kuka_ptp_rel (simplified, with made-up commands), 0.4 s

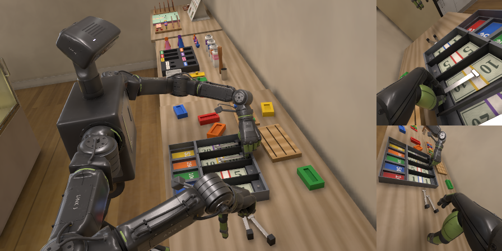R joints 82 97 -79 121 110 -59 -31, 350 -342 184, 1 0 -100, 63 78 0, 77, tips 15 1 124, 24 92 126, 6 93 125, -10 41 66, -22 39 59. L joints 64 34 -72 78 98 -67 -54, 496 98 37, -4 2 -100, 0 100 2, 4, tips 16 -32 124, 16 -58 125, 7 -45 62, -10 -43 56, -22 -41 51. Torso joints 453. Base. Camera 249 -911 847, 3 85 -53, 99 -12 -12

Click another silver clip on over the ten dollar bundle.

R: PTP_REL {A1 0.02, A2 -0.13, A3 0.04, A4 -0.07, A5 -0.04, A6 -0.07, A7 0.10}
R: GRIP(76.4)
L: PTP_REL {A1 -0.58, A2 -0.41, A3 -0.05, A4 -0.77, A5 -0.21, A6 0.40, A7 -0.64}
L: GRIP(0.0)
